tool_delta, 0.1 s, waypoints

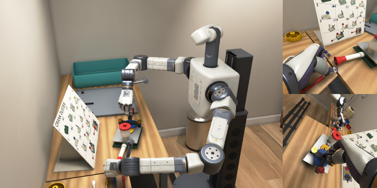R -85 806 1334, 0 100 0, -11 0 -99, 0, tips 15 40 125, 24 48 125, 7 49 125, -10 41 63, -21 39 57. L -138 892 1008, 11 74 66, 99 0 -16, 32, tips 20 -14 125, 15 -78 126, 6 -44 74, -10 -40 66, -21 -39 60. Base. Camera 926, -1 45 89, 100 2 0

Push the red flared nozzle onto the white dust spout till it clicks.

R500499505500500493500t501509498i499495499m500498499r500500499l501500500 L508524456499470501493t495495499i500503499m500500500r500500500l500499500 B500500500
